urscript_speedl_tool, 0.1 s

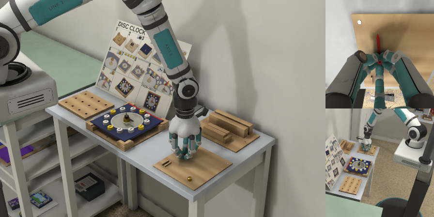R 59 902 1285, 0 100 0, -16 0 -99, 10, tips 0 -12 146, 12 -5 146, 8 11 146, -8 11 146, -12 -4 146. Base. Camera 923, -1 49 87, 100 1 0

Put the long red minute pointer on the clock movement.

speedl(in_tool([-0.013, -0.008, -0.155, 0.00, 0.00, 0.00]), a=5)
rq_move(255)
set_thumb([0.000, 0.000, 0.000])
set_index([0.000, 0.000, 0.000])
set_middle([0.000, 0.000, 0.000])
set_ring([0.000, 0.000, 0.000])
set_little([0.000, 0.000, 0.000])
set_base([0.000, 0.000, 0.00])
